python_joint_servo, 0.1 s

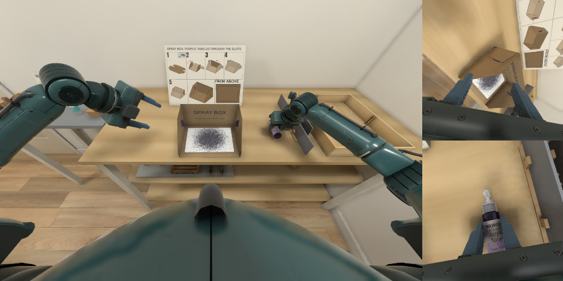R joints 51 46 -53 89 49 -73 34, 588 -296 816, 45 0 -89, 0 -100 0, 29. L joints 48 59 -36 124 70 -75 -79, 475 197 974, 52 -39 -76, 56 -52 65, 70. Torso joints 341. Base. Head 0 49. Camera 108 0 1266, 66 0 -75, 0 -100 0
right.servo_j([0.885, 0.809, -0.924, 1.552, 0.857, -1.268, 0.595])
right.gripper.move(0.029)
left.servo_j([0.835, 1.026, -0.636, 2.165, 1.220, -1.308, -1.378])
left.gripper.move(0.070)
torso.move(0.341)
base.move(0.000, 0.000, 0.000)
head.move(0.000, 0.849)

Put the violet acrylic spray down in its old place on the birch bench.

right.servo_j([0.868, 0.803, -0.929, 1.538, 0.844, -1.245, 0.594])
right.gripper.move(0.000)
head.move(0.000, 0.846)
